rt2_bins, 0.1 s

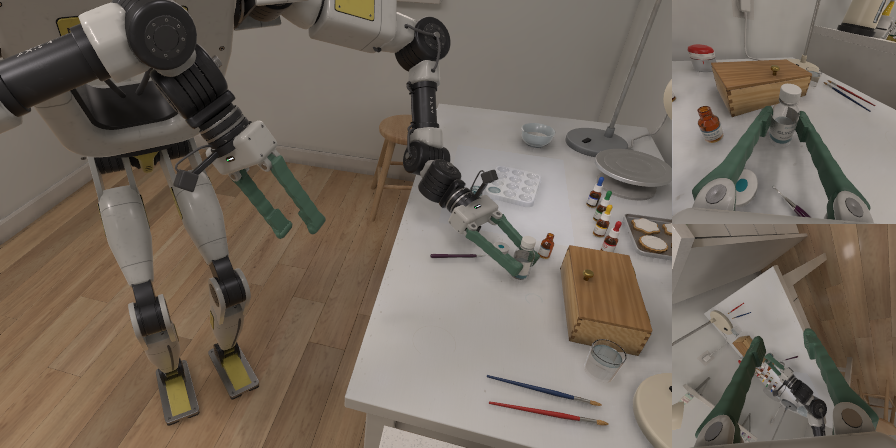R 557 132 227, 35 42 -84, -78 -37 -51, 61. L 646 571 41, 96 11 -26, 11 -99 0, 35. Camera 1101 -98 655, -71 39 -59, 48 88 1

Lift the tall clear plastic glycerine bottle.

0 128 128 128 130 131 124 129 128 128 129 128 128 127 255
